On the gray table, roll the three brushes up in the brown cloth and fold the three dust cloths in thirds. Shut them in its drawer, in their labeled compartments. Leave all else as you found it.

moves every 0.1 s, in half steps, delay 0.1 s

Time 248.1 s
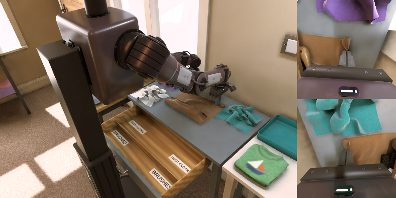C537 R583704492500600500420500440002e531617425 L554704529500600499580501560003e473619498

L495496496
hold
hold
hold
hold
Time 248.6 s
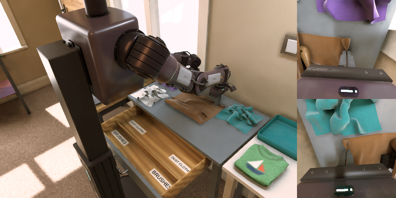C537 R583704492500600500420500440002e531617425 L554703528500600499580501560003e473619498

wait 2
R495486496501500498500 L495486496501500498500
R495476496 L494476495502500497500
R495472494501500498500 L491472496
R493470492502500497500 L491472496503498500500
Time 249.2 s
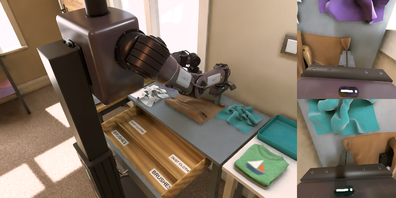C537 R582700492501600501420501440002e530620422 L553700528501600500580499560003e470623497

R492470491504500495500 L492470494505500496500
R490470490504500495500 L487470490505500494500
R487468490504500495500 L486468492505500494500
R484468491505500494500 L486468492504500495500
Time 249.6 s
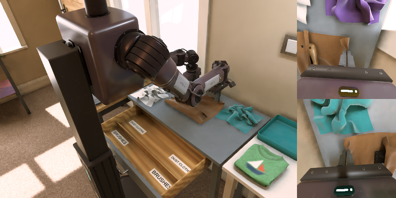C537 R581694491504600503420505440002e527625418 L551694527504600504579494560003e465627495

R487468490505500494500 L487470490504500495500
R487470490505500494500 L487470490505500494500
R484468488505500494500 L484468488506500492500
R481468485506500492500 L481468485506500492500
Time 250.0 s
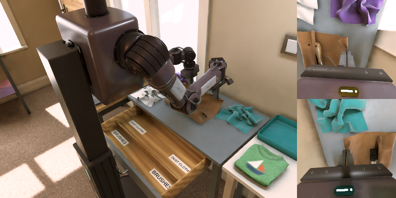C537 R578688489509599507421511440002e522630413 L549687525509599507579488560003e459631492

R478468483506500492500 L478470483506500492500
R478470483506500492500 L478470483506500492500
R479470484506500492500 L479470484506500492500
R479470484506500492500 L479470484506500492500
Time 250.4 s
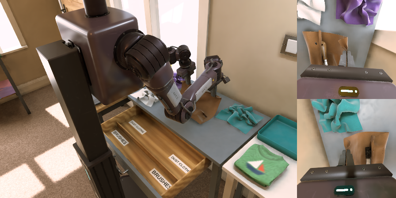C537 R573680485516598512422520441002e515636405 L544680521516598513578480559003e449637489

R478474483506500492500 L478474483506500492500
R475480481506500492500 L475480481506500492500
R475482481506500492500 L475482481506500492500
R473482482506500492500 L475482481506500492500
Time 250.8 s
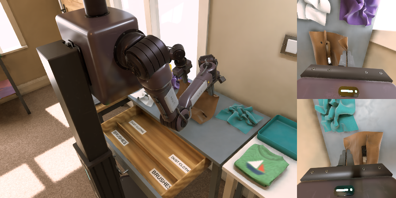C537 R569676482521596516423527442002e511639400 L540676518521596517577473558003e443639487

R475482481506500492500 L473482482506500492500
R475484481507500490500 L475482481506500492500
R475486481506500492500 L475486481506500492500
R473488479505500494500 L473488479506500492500
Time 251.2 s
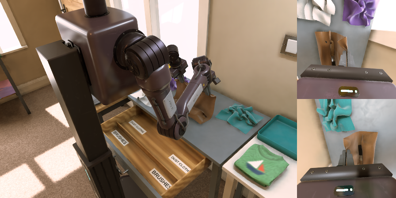C537 R563672478528594521425535443002e508641391 L534672514527594521575466557003e434641488

R471488478506500492500 L471488478506500492500
R473490479506500492500 L473490479505500494500
R483494487 L483494487
L494498495501500498500
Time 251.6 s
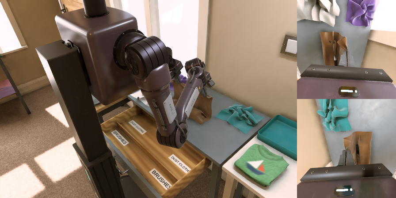C537 R558670474533591525427541445002e507641381 L529670509532591525573460555003e424641491

L500500500
hold
hold
hold
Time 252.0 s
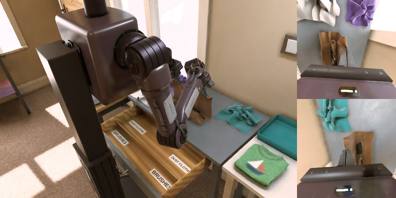C537 R558670474532591525427541445002e506641380 L529670510532591525573459555003e423641491

hold
hold
hold
R516506512496500505500 L515508514496500505500
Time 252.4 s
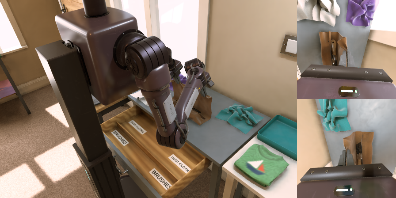C537 R558670473532591525427541445002e506641380 L529670509532591525573459555003e423641491

R531514521492500507500 L531516526493500510500
R537518528491500508500 L538518529490500510500
R536520525492500511500 L535518527493500510500
R530520523492500511500 L529520522493500510500
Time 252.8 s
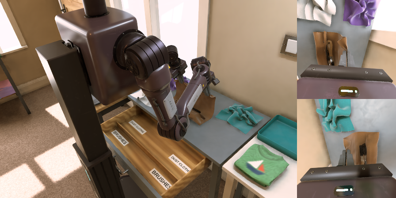C537 R566674479525595519424532443002e509640393 L537674515525595519576468557003e436640487

R524518521493500510500 L525520519493500510500
R524518518494500508500 L524520518494500508500
R524522518494500508500 L524522518494500508500
R525522517494500508500 L525522519493500510500
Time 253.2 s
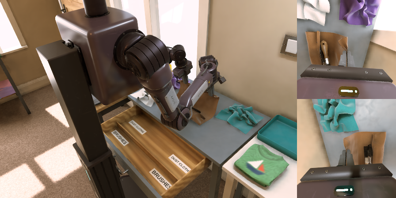C537 R571679484518597513423523441002e513637403 L542679520518597514577477559003e446638488

R524522518494500508500 L525522519493500510500
R521524516494500508500 L522524514494500508500
R517526513494502508500 L516526512495500506500
R514526511495502506500 L513526510495500506500
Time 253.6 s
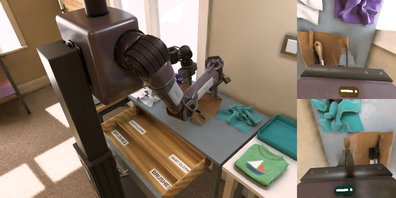C537 R577685487512599508421514440002e519633410 L548685524511599509579486560003e456634491

R514526511495500506500 L513526510495500506500
R514526511495500506500 L514528511495500506500
R514528511495500506500 L514530511495500506500
R511536508495500506500 L513534510495500506500
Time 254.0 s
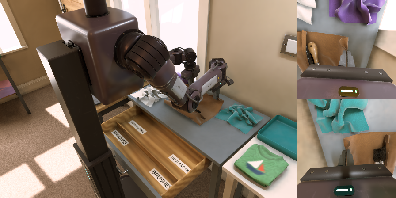C537 R580692490506600504420508440002e525627415 L551692526506600505579492560003e463629494

R508540506496500505500 L510540507496500505500
R506542505496500505500 L506542505496500505500
R506540505496500505500 L504540505496500505500
R504522501 L500522503
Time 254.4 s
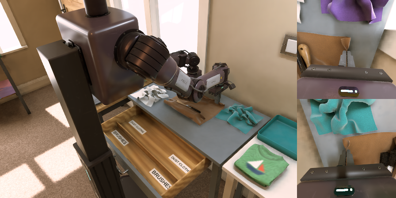C537 R582702492502600501420502440002e530620422 L554702528502600501580498560003e471621497

R500504497
L495498496
hold
hold
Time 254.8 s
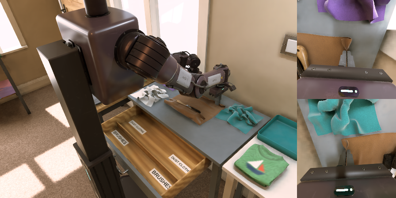C537 R583702492502600501420502440002e531619423 L554703528502600501580498560003e471621498

hold
hold
hold
R495496496500500500523 L496496499500500500523
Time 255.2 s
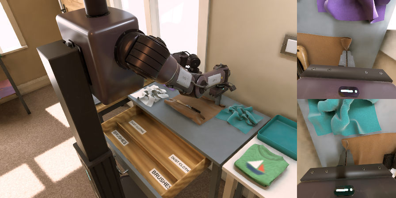C537 R583702492502600501420502440002e531619423 L554703528502600501580498560003e471621498

hold
R497498498
hold
hold
